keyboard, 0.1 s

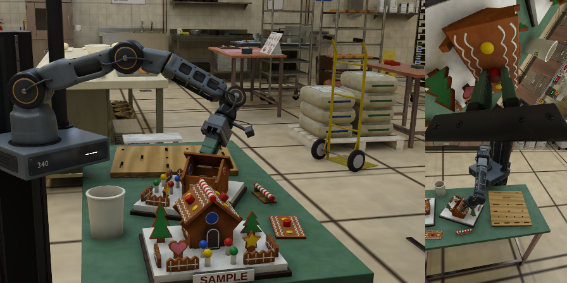R -7 420 1522, -38 74 -55, -22 -65 -72, 18. Base. Camera 559, 0 25 97, 100 -1 0

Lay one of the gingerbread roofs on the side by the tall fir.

> f1 x5
